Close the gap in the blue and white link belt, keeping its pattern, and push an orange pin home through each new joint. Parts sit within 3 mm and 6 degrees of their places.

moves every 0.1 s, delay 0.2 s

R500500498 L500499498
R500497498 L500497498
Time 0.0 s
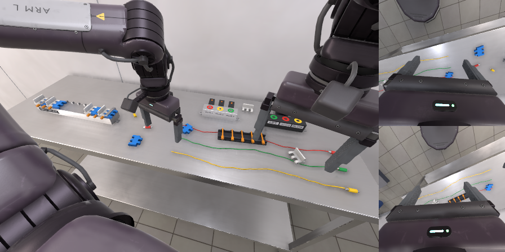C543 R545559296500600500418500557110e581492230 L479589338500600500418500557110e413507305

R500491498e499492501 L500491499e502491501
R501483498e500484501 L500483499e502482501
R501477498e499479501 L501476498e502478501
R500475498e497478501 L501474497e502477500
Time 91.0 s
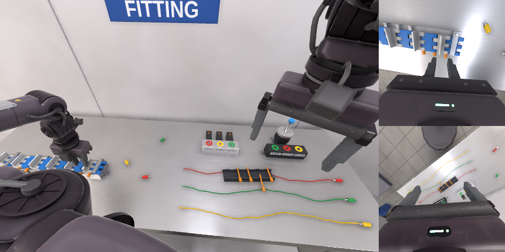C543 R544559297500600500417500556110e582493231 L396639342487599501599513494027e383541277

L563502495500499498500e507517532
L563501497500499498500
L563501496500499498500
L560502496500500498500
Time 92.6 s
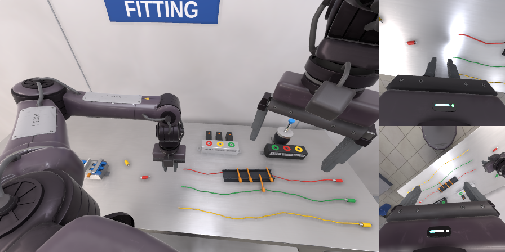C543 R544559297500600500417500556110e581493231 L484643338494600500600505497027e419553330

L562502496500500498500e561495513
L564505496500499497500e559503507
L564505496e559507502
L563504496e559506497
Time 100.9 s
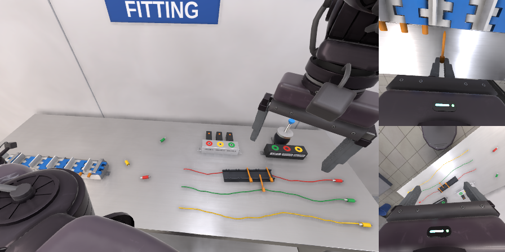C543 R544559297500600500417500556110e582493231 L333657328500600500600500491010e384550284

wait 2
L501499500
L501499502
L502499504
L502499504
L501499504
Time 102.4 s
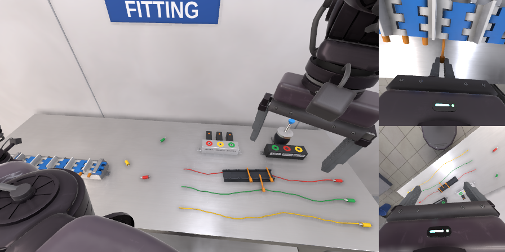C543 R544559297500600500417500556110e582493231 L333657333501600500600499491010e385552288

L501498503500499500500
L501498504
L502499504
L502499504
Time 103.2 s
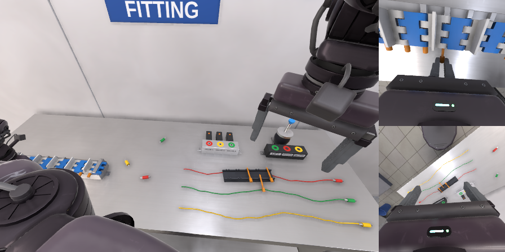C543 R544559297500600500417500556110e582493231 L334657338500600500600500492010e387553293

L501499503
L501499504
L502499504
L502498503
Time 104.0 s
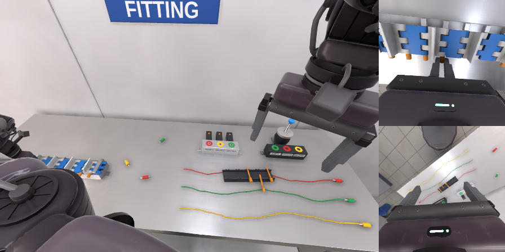C543 R544559297500600500417500556110e582493231 L334657343500600500600500492010e389554297

hold
hold
L501499500501500500511
hold
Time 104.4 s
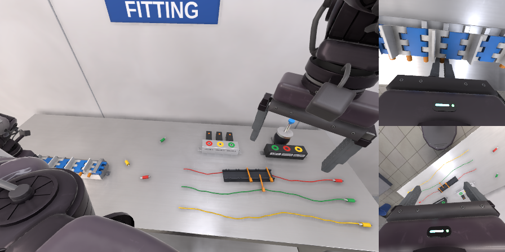C543 R544559297500600500417500556110e582493231 L334657344501600499600499492010e390555299

hold
hold
L501497497
L501490496
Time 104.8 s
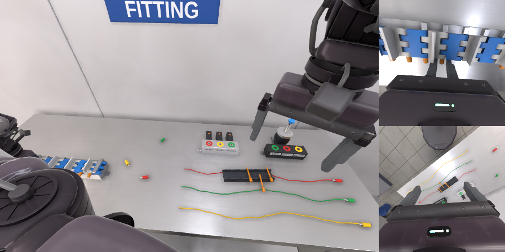C543 R544559297500600500417500556110e582493231 L334657344501600500600499492021e390555299

L502480495500500500506
L504470495
L507465495
L523474496
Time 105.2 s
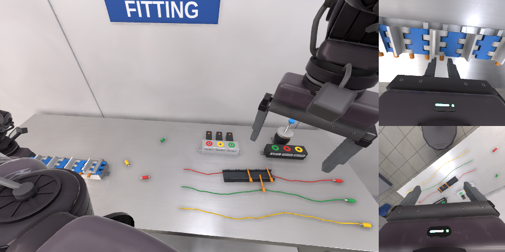C543 R544559297500600500417500556110e582493231 L334651343500600500600500492027e389553297

L541486497
L555493499500499500500
L561495499
L564496499
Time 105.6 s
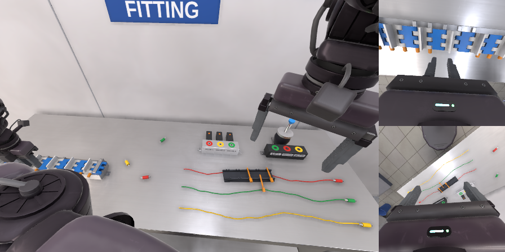C543 R544559297500600500417501556110e582493231 L347642342500600500600500492027e385546285

L565498498
L565499497500499499500
L564498497e501495500
L563499496e502493506
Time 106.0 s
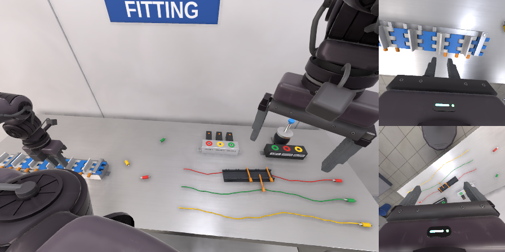C543 R544559297500600500417500556110e582493231 L375641342500600500600500493027e383544275

L564499495500499500500
L564499496
L563500497
L563500497500499499500e506503529
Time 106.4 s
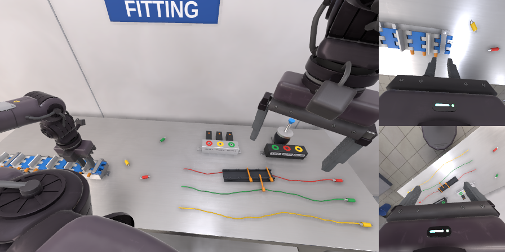C543 R544559297500600500417500556110e581493231 L403640341499600500600501494027e383542275

L563500496
L563501496
L563501497500499500500
L564501496
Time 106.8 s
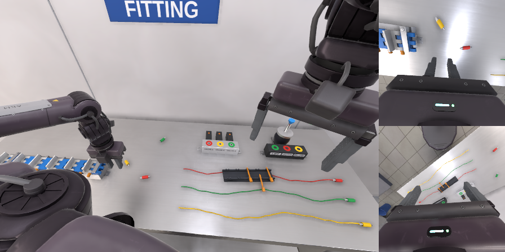C543 R544559297500600500417500556110e581493231 L431641340500600500600500495027e385544287

L564501496
L564502496500499499500
L563502496
L563501496500499500500e545517546
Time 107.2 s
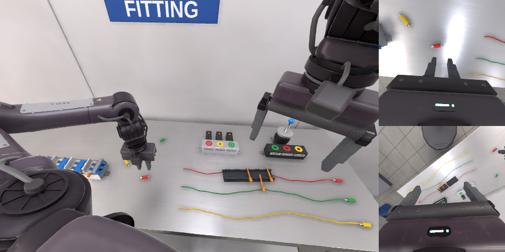C543 R544559297500600500417500556110e581493231 L459642339500600500600500496027e394552306

L563501496500499500500e554509544
L564501497e559498540
L564502496500499500500e564490535
L563502496e566482528
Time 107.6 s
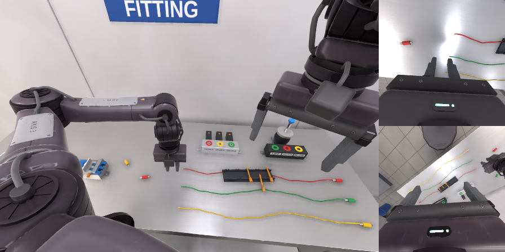C543 R544559296500600500417500556110e581493231 L487643338500600500600500498027e413559326

L563502495e568478519
L563502496e569476512
L563503496500499500500e568487505
L563503496e564500499
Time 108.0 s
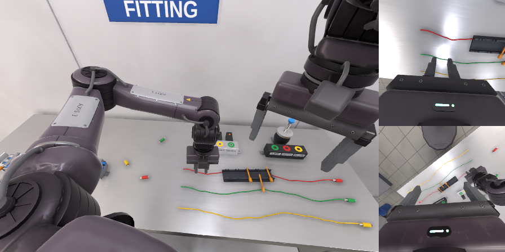C543 R543559296500600500417500556110e581493231 L514644337499600500600501499027e442552339

L563505495e565502492
L563505496e564499486
L562505496501499499500e562503480
L553508496e553508479
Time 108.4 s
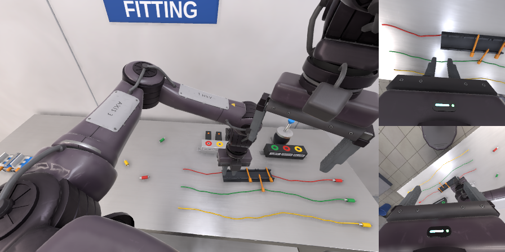C543 R543559296500600500417501556110e580493231 L542647336499600499600501500027e471549338

L542511496
L524515498
L508518499
L500513500
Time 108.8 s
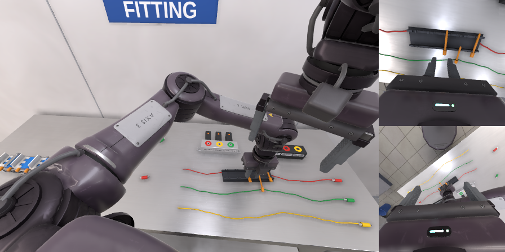C543 R543559296500600500417500556110e580493231 L564651335499600500600501501027e494552329

L498505500
hold
hold
hold
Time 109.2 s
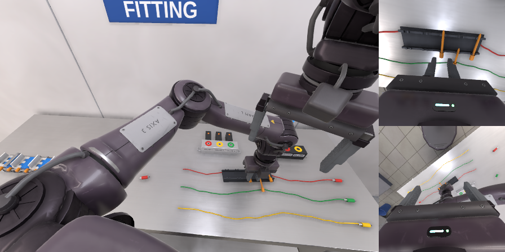C543 R543559296500600500417500556110e580493231 L565656335500600500600500501027e498556327

hold
hold
L498499500
L497500500
hold
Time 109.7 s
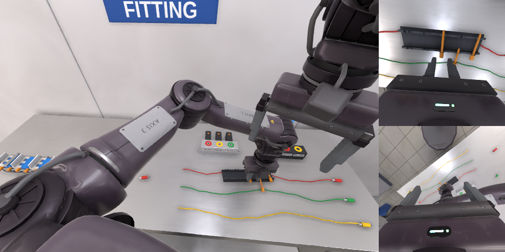C543 R543559296500600500417500556110e580493231 L565656335500600500600500501027e497556327

L498499499
hold
hold
L499506499
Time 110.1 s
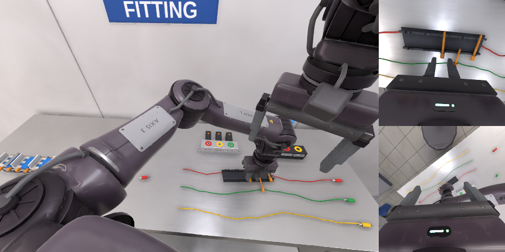C543 R543559296500600500417500556110e580493231 L564656335500600500600500501027e497556327

L500513499
L500516498
L500514499500500499473
L499508499
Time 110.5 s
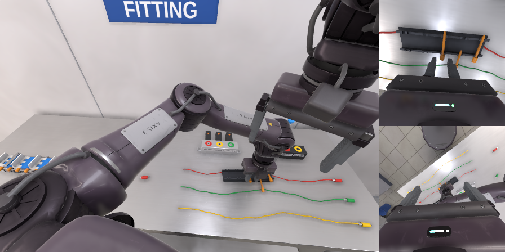C543 R543559296500600500417500556110e580493231 L564660335500600500600500501027e498558327

L499501499500500500500
hold
L499499499
hold
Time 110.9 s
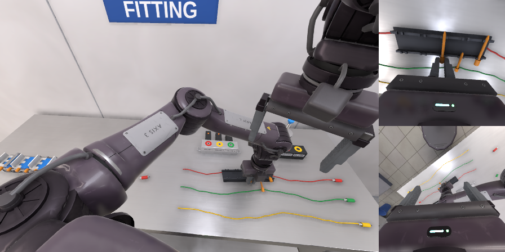C543 R543559296500600500417500556110e580493231 L564663335500600500600500501011e498560326

L499498499
L499490499
L497480499
L487477499
L473478498
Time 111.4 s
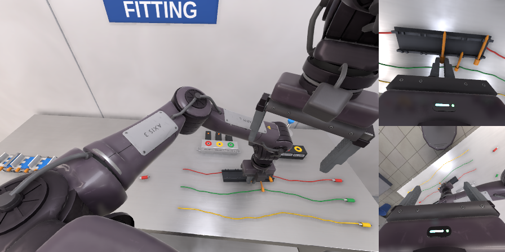C543 R543559296500600500417500556110e580493231 L564661335500600500600500500010e498559326

L456483497
L441488497500501500500
L435491497e442487518
L435492497
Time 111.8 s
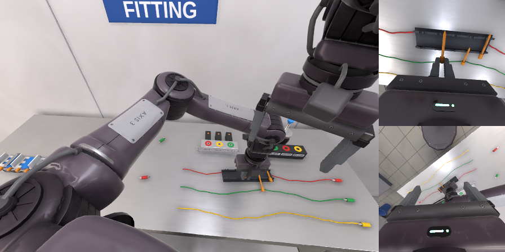C543 R543559296500600500417500556110e580493231 L553653335500600500600500501010e485553334

L435493496499501501500
L435494495
L435495496500501501500
L435495496
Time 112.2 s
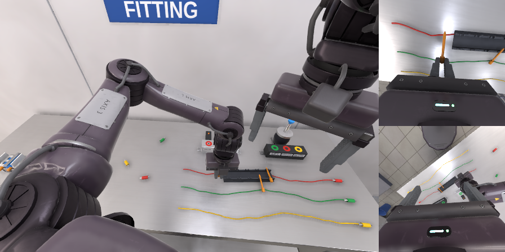C543 R543559296500600500417500556110e581493231 L525649334501600500600499499010e458548340

L435494496500501500500
L435495496
L434495496500501501500
L435495496
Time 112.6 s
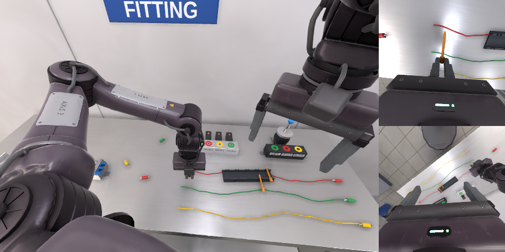C543 R543559296500600500417500556110e581493231 L496647333501600500600499498010e428548334

L436495496
L436496496500501500500
L436496496e457514436
L435496496e468500439
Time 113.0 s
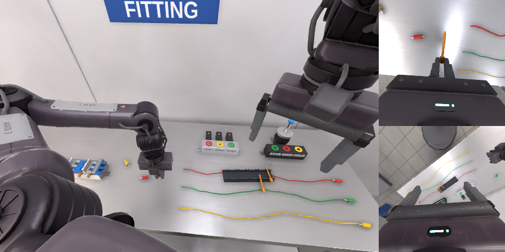C543 R544559296500600500417500556110e581493231 L468645331501600500600499497010e400554314

L435496496e477485444
Re496498500 L435496496500501501500e485473450
L435496496e493464458
L435496497e497470463
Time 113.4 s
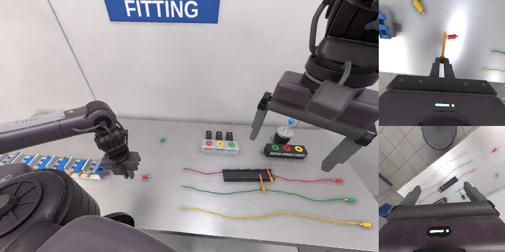C543 R544559297500600500417500556110e582493231 L439643330501600499600499496010e384554286

L435496498501501500500e500481469
L436498497e500490473
L435498496
L436499496500501501500
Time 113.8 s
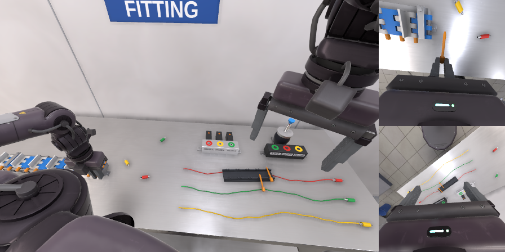C543 R544559297500600500417500556110e581492231 L410642330501600500600499494010e382542269

L435500495
L436500496e500499501
L436501496501501500500
L436502496
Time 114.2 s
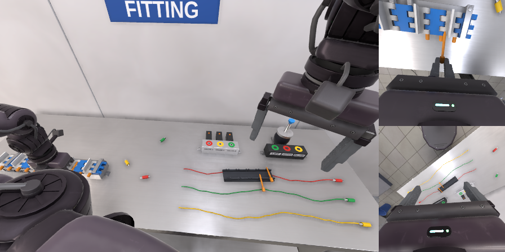C543 R544559297500600500417500556110e581492231 L381642329500600499600500493010e383538263

L439503496500501501500
L446505497
L464514498
L482524498e499518517
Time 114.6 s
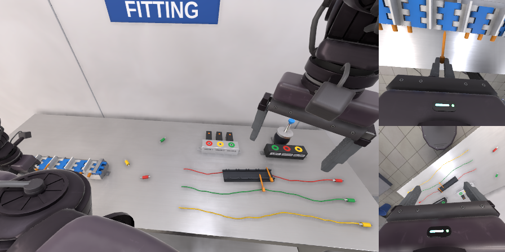C543 R544559297500600500417500556110e582493231 L353643328501600500600499492010e383538268

L494527498e499519513
L499523498e500514511
L501514498e500509507
L501506499
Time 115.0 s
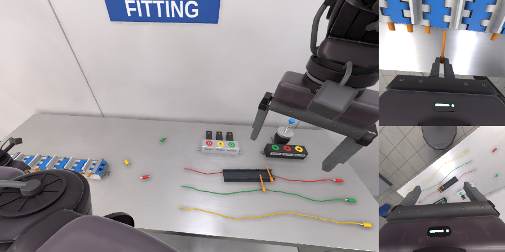C543 R544559297500600500417500556110e582492230 L342652327500600500600500492010e383544275

hold
L501501498
hold
hold
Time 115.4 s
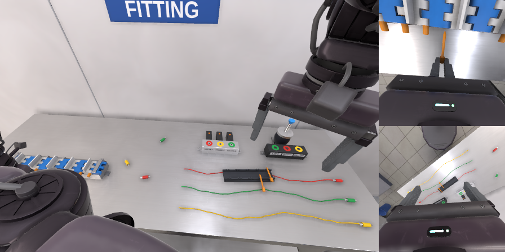C543 R544559297500600500417500556110e582492231 L342656327500600500600500492010e383546277

hold
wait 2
L502498498
hold
hold
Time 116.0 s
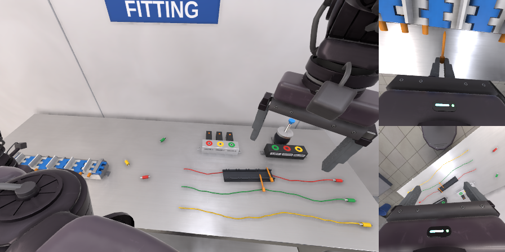C543 R544559297500600500417500556110e582492231 L343657327500600500600500492010e383546277

hold
L500499499
L500500500
L501500502
L501499504
L501498504
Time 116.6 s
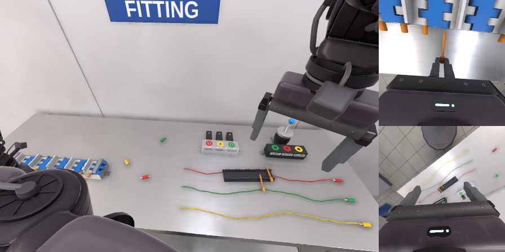C543 R544559297500600500417500556110e582492231 L343657327500600500600500492010e383546277

L501499504
L501499504
L501499504
L501499503
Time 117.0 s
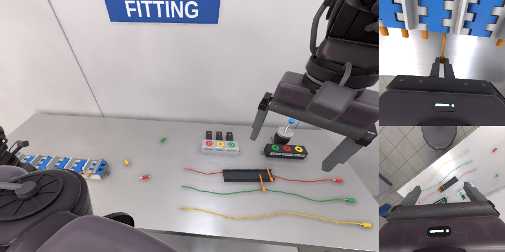C543 R544559297500600500417500556110e582492231 L343657329500600500600500492010e383547279

L501499503
L501499504
L501499504
L501499504
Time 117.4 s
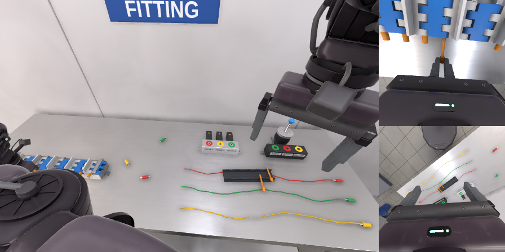C543 R544559297500600500417500556110e582492230 L343657332500600500600500492010e383547281

L501499504
L501499504
L501498503
L501498503
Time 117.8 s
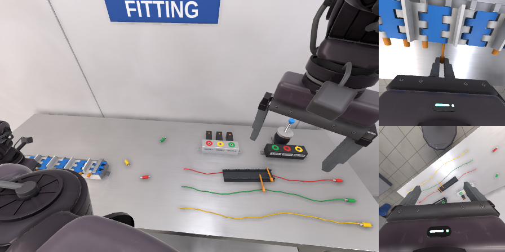C543 R544559297500600500417500556110e582492230 L343657334500600500600500492010e384548283

L501499504
L501499504
L501499504
L501499504
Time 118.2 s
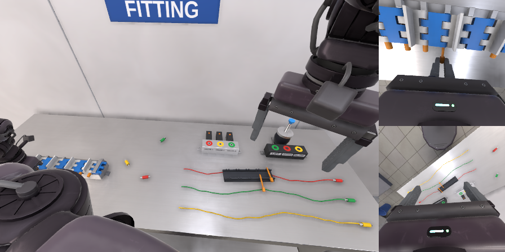C543 R544559297500600500417500556110e582492230 L344657336500600500600500492010e384548285

L501499504
L501499504
L501499503
L501499503
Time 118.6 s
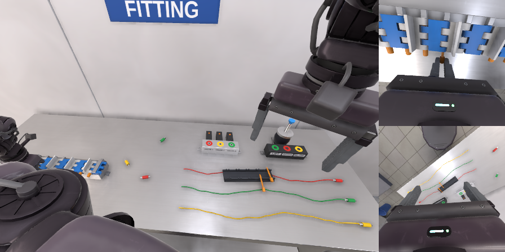C543 R544559297500600500417500556110e582492230 L344657339500600500600500492010e385549287

L501498504
L501498504
L501499504
L501499502
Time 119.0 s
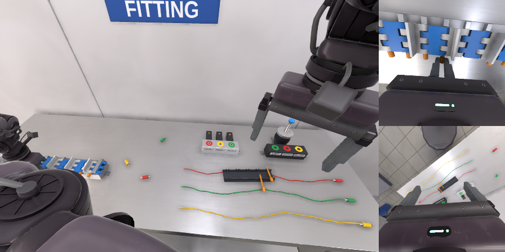C543 R544559297500600500417500556110e582492230 L344657341500600500600500492010e386549289

hold
hold
L501499499500501500511
hold
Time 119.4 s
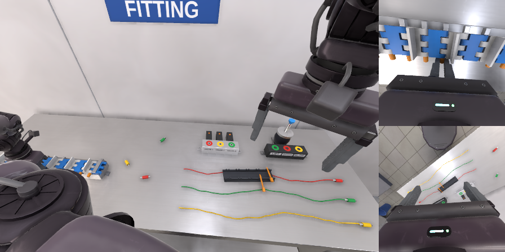C543 R544559297500600500417500556110e582492230 L344657343500600500600500492010e386550290

hold
hold
hold
hold
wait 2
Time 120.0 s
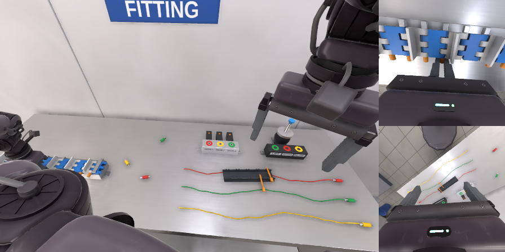C543 R544559297500600500417500556110e582492230 L344657343500600499600500491010e386550291

L500497498
L500489497
L501479496500499500506
L503469495e496492487
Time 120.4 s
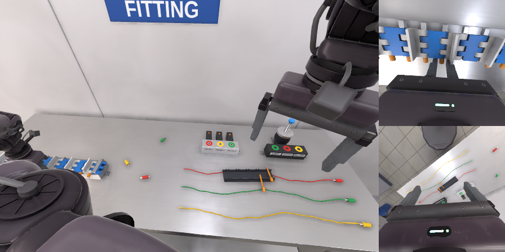C543 R544559297500600500417500556110e582492230 L344657343500600499600500491021e386550290

L509465495
L525475496500500499500
L542488498500500498500
L554494500
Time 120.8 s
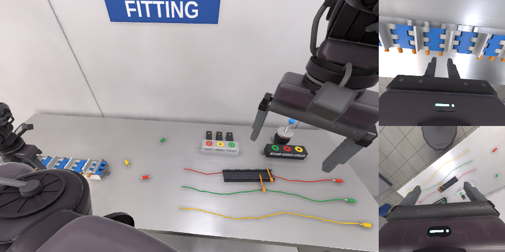C543 R544559297500600500417500556110e582492230 L346645342500600500600500492027e385545284

L561496500500499498500
L564497498500499498500e498503488
L563497497500500498500e499503493
L563497497500500498500e501497502
